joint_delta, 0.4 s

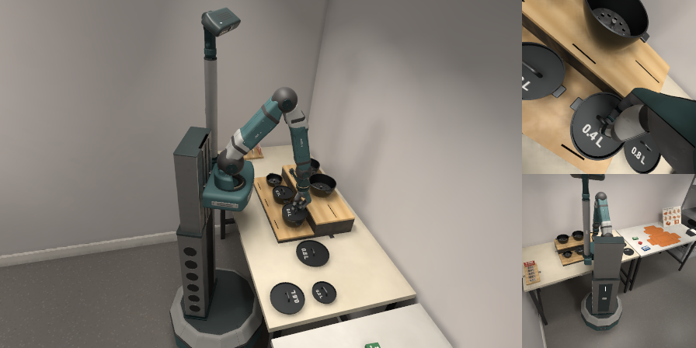R joints -15 30 135 9 -3, 365 97 121, -49 -16 -86, 82 26 -51, 0, tips 16 43 124, 16 58 125, 7 45 63. Torso joints 753. Base. Camera 256 -1121 1151, -5 82 -57, 99 11 7

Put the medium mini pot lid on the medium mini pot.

R500516498485500501t501507498i502490497m500500500 B500500500
